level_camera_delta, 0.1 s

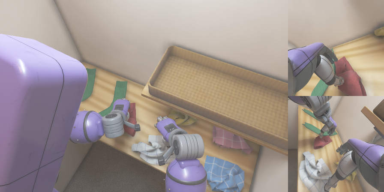R 36 785 258, 0 100 0, -40 0 92, 96, tips 15 -12 123, 21 106 124, 4 107 125, -13 107 122. L -120 865 396, 1 99 11, -3 11 -99, 53, tips 15 -13 124, 21 -81 125, 4 -81 125, -13 -82 121. Base. Camera 1748, -4 87 49, 100 5 0

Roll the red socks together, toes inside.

Rt500500500i500500500m500500500r500500500 L499500495508501501504t500502500i500498500m500498500r500498500 B500500500
